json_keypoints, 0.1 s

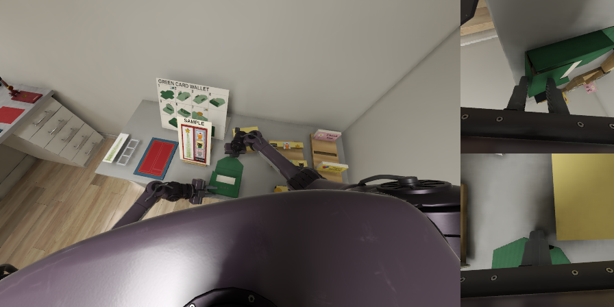R 524 -106 18, 17 17 -97, -10 -98 -19, 0. L 325 28 40, 1 -78 -63, 83 -34 43, 26. Base. Camera 115 -12 822, 46 -10 -88, -20 -98 0
{"right": {"points": [503.1, -125.7, 134.2, 524.8, -96.1, 19.6, 522.7, -115.6, 15.9]}, "left": {"points": [324.2, 121.5, 114.8, 344.5, 20.2, 49.5, 306.1, 35.8, 29.5]}, "base": [0.0, 0.0, 0.000]}

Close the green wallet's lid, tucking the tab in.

{"right": {"points": [508.4, -113.3, 135.5, 520.0, -94.2, 17.1, 517.3, -114.0, 15.4]}, "left": {"points": [325.2, 120.5, 110.1, 345.2, 20.6, 42.8, 307.1, 36.1, 23.7]}, "base": [0.1, 0.0, 0.000]}
